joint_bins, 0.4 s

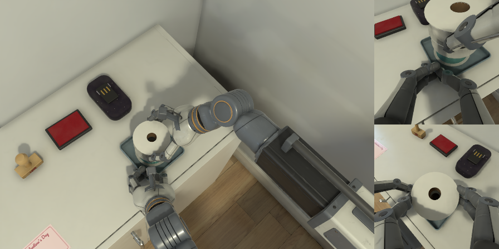R joints 2 84 122 31 -60 34, 696 -78 88, 43 43 -79, 71 -71 0, 81, tips 0 -52 146, 12 45 147, -12 46 147. L joints -15 73 61 11 -29 65, 656 -11 23, 66 -27 -71, -48 -87 -12, 0, tips 0 7 145, 12 -2 145, -12 -6 147. Torso joints 626. Camera 463 124 905, 23 -32 -92, -67 -74 9

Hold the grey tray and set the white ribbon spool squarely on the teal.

128 124 128 129 132 125 133 128 128 128 128 128 128 128 128 128 128 128 128 128 128 128 0 128 128 128 128 128 128 128 128 128 128
